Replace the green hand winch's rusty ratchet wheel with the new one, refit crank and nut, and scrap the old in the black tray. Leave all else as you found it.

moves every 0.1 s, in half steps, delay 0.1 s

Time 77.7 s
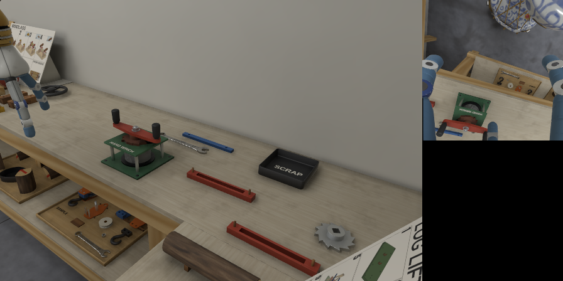C527 R402569402500600500430500572142t500418647i571541647m429541647e337488357

hold
B502499500
B506496500
B512493500
B518489500
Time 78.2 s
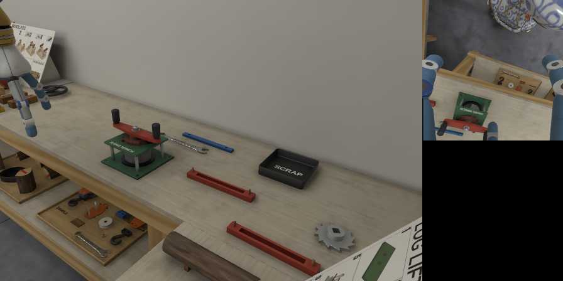C527 R405569403500600500430500572142t500418647i571541647m429541647e340488358

B523486500
B528482500
B534479500
B538476500
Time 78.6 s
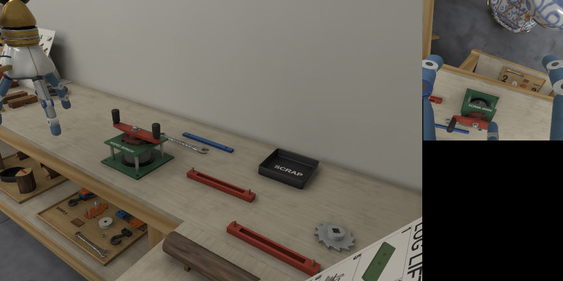C527 R418569406500600500430500572142t500418647i571541647m429541647e353488361

B542475500
B545473500
B547471500
B549470500
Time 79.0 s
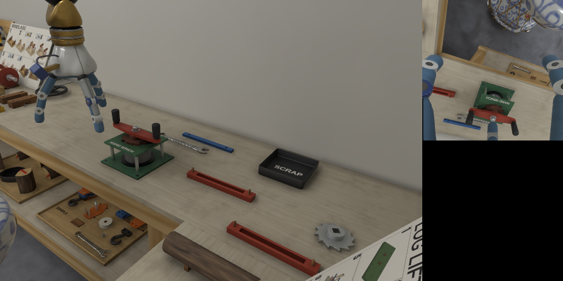C527 R439569411500600500430500572142t500418647i571541647m429541647e374488366

B550469500
B550469500
B549470500
B547471500
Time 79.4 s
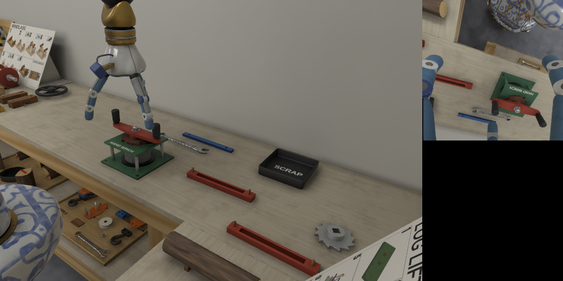C527 R463569416500600500430500572142t500418647i571541647m429541647e398488371

B545472501
B543474501
B539476500
B535478500
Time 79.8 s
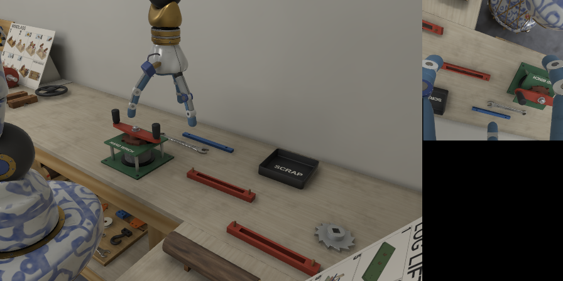C527 R484569421500600500430500572142t500418647i571541647m429541647e418488376

B530481500
B525485500
B520488500
B514492500
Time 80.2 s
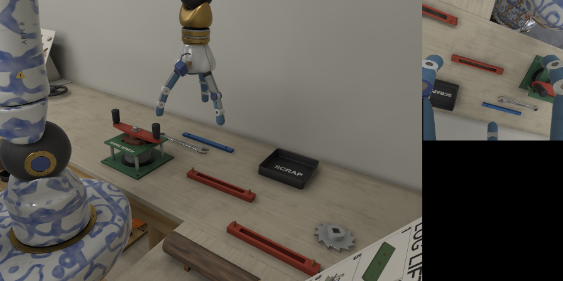C527 R496569424500600500430500572142t500418647i571541647m429541647e431488379

B508495500
hold
hold
hold
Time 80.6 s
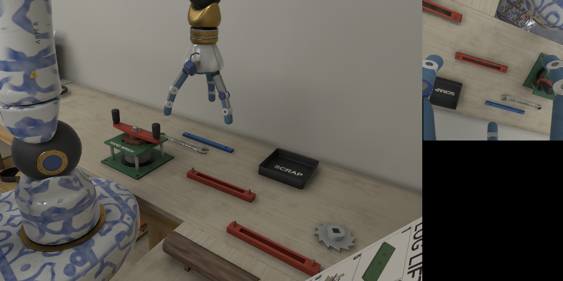C527 R498569424500600500430500572142t500418647i571541647m429541647e433488379

hold
hold
R499502506500496500500t500505500i496498500m504498500
R498504514500490500500t500510500i491495500m509495500
R493508529500482500500t500512500i490494500m510494500
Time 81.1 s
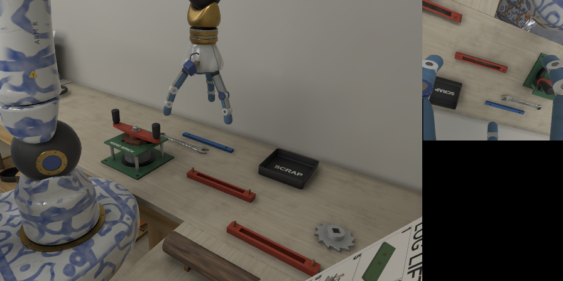C527 R498570425500600500429500570142t500421647i568540647m432540647e434488380

R491512541500474500500t500510500i491495500m509495500
R489514548500468500500t500507500i491495500m509495500
R490516552500466500500t500505500i491495500m509495500
R490516552502466500500t500505500i491495500m509495500
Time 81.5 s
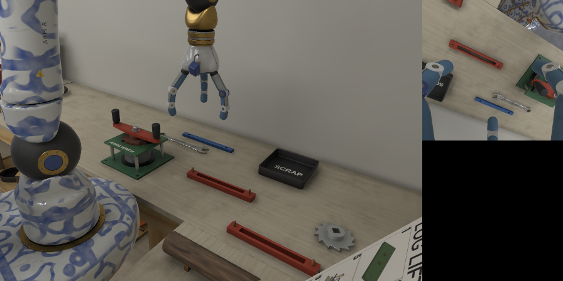C527 R496572434500600499417501555115t500434647i556533647m444533647e438488383

R490516552502466500500t500506500i491495500m509495500
R490516552500466500500t500507500i491495500m509494500
R490516552500466500500t500508500i491494500m509494500
R490516552502468500500t500508500i490494500m510494500
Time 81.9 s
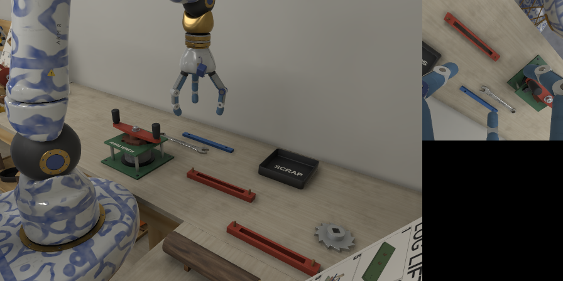C527 R494576445500600499406500533094t500441647i546527647m454526647e442489389

R488514552502468500500t500508500i490494500m510494500
R488516552502466500500t500508500i491495500m509495500
R490516552500466500500t500508500i495497500m505498500
R490516552500466500500t500510500i496498500m503498500
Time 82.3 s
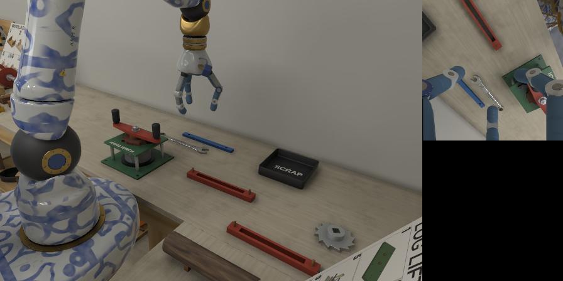C527 R492579456500600500400500509070t500451647i535520647m465520647e447491394

R490516552502466500500t500502499i496498499m505498499
R490516552502466500500t500509498i486492496m514492496
R490516552502466500500t500504500i500500499m501500500
R490518550502468500500t500504500
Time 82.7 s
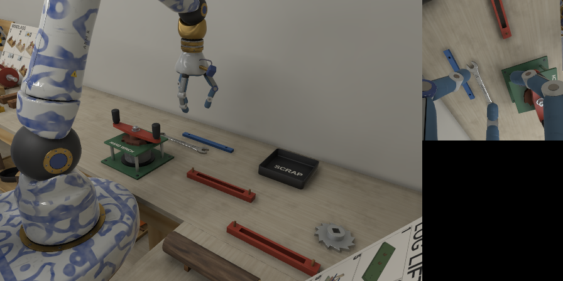C527 R490582467500600499401500484052t500460646i527515645m473515645e452494401

R489520548502468500500t500501501i507504502
R491528541500466500500t500501500i503502501m496502500
R494538535500466500500
R495544529502466500500m499500500
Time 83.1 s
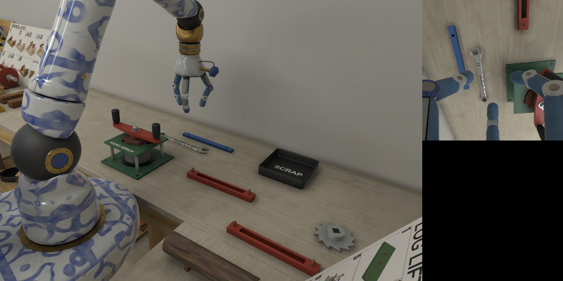C527 R488588476500600499408500461059t500462647i532519647m468519647e456498408

R495546525502466500500
R495548523500466500500
R495550525500466500500
R495550523502466500500
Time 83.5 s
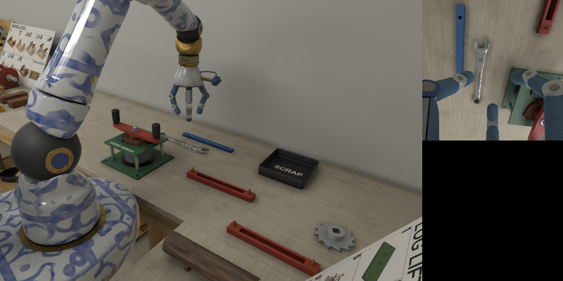C527 R487598482500600499421500439059t500462646i532519647m467519647e461503414

R497548523502468500500
R497546523502468500500
R497542523500470500500
R496532515500478500500
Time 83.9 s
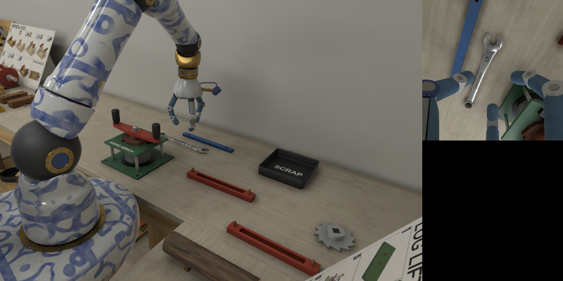C527 R486608487500600500438500422059t500462646i532519647m467519647e465508419

R497520508502486500500
R498508504
hold
hold
